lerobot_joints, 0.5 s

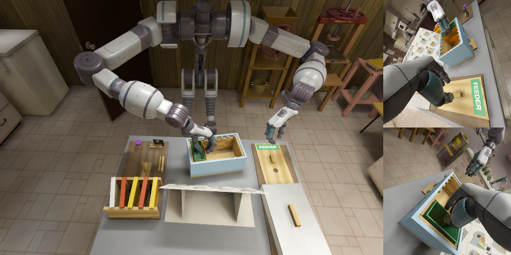R joints 104 43 -103 110 93 -39 -48, 621 -14 124, 28 3 -96, -24 97 -4, 12, tips 20 52 151, 30 86 153, 5 83 153. L joints 25 73 -13 122 77 -55 -34, 567 364 151, 22 14 -97, -47 88 2, 31, tips 21 -32 153, 30 -84 155, 6 -84 154. Torso joints 502. Base. Camera 1238 -70 954, -68 0 -73, 1 100 0
{"right_j1.pos": 104.1, "right_j2.pos": 43.1, "right_j3.pos": -103.1, "right_j4.pos": 110.4, "right_j5.pos": 92.6, "right_j6.pos": -39.1, "right_j7.pos": -47.7, "right_grip.pos": 10, "right_thumb_x.pos": 20.3, "right_thumb_y.pos": 52.1, "right_thumb_z.pos": 150.7, "right_index_x.pos": 29.7, "right_index_y.pos": 85.9, "right_index_z.pos": 152.5, "right_middle_x.pos": 5.2, "right_middle_y.pos": 83.0, "right_middle_z.pos": 153.4, "left_j1.pos": 24.6, "left_j2.pos": 72.6, "left_j3.pos": -12.7, "left_j4.pos": 122.1, "left_j5.pos": 77.2, "left_j6.pos": -54.7, "left_j7.pos": -34.3, "left_grip.pos": 26, "left_thumb_x.pos": 21.4, "left_thumb_y.pos": -31.9, "left_thumb_z.pos": 153.2, "left_index_x.pos": 29.7, "left_index_y.pos": -83.6, "left_index_z.pos": 154.7, "left_middle_x.pos": 6.0, "left_middle_y.pos": -83.8, "left_middle_z.pos": 154.2, "t1.pos": 502.1, "forward.pos": 0.0, "left.pos": 0.0, "turn_left.pos": 0.0}

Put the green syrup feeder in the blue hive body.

{"right_j1.pos": 103.5, "right_j2.pos": 42.7, "right_j3.pos": -104.3, "right_j4.pos": 109.9, "right_j5.pos": 91.8, "right_j6.pos": -37.7, "right_j7.pos": -47.8, "right_grip.pos": 0, "right_thumb_x.pos": 21.3, "right_thumb_y.pos": 62.6, "right_thumb_z.pos": 147.9, "right_index_x.pos": 29.3, "right_index_y.pos": 85.3, "right_index_z.pos": 152.5, "right_middle_x.pos": 5.2, "right_middle_y.pos": 83.1, "right_middle_z.pos": 153.4, "left_j1.pos": 24.6, "left_j2.pos": 72.6, "left_j3.pos": -12.6, "left_j4.pos": 122.2, "left_j5.pos": 77.3, "left_j6.pos": -54.6, "left_j7.pos": -34.3, "left_grip.pos": 26, "left_thumb_x.pos": 21.8, "left_thumb_y.pos": -32.4, "left_thumb_z.pos": 152.8, "left_index_x.pos": 29.6, "left_index_y.pos": -83.4, "left_index_z.pos": 154.8, "left_middle_x.pos": 6.0, "left_middle_y.pos": -84.0, "left_middle_z.pos": 154.3, "t1.pos": 501.7, "forward.pos": 0.0, "left.pos": 0.0, "turn_left.pos": 0.0}
